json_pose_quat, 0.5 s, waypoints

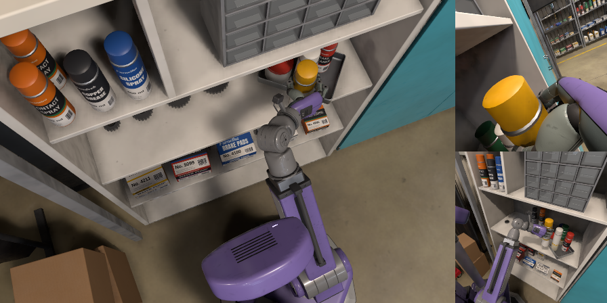R 492 262 294, 80 42 -43, 47 -88 -1, 55, tips 14 13 122, 21 83 123, 4 82 123, -12 82 120, -28 80 106. Camera -100 214 1513, 25 13 -96, 41 -91 -1
{"arm": {"position": [0.492, 0.262, 0.294], "rotation": [0.131, -0.820, -0.202, -0.520], "gripper": 0.055, "thumb": [0.014, 0.013, 0.122], "index": [0.021, 0.083, 0.123], "middle": [0.004, 0.082, 0.123], "ring": [-0.012, 0.082, 0.120], "little": [-0.028, 0.080, 0.106]}}

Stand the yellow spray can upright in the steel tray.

{"arm": {"position": [0.584, 0.183, 0.294], "rotation": [0.175, -0.797, -0.276, -0.507], "gripper": 0.040, "thumb": [0.016, 0.049, 0.111], "index": [0.021, 0.067, 0.123], "middle": [0.004, 0.068, 0.120], "ring": [-0.012, 0.075, 0.119], "little": [-0.028, 0.081, 0.106]}}
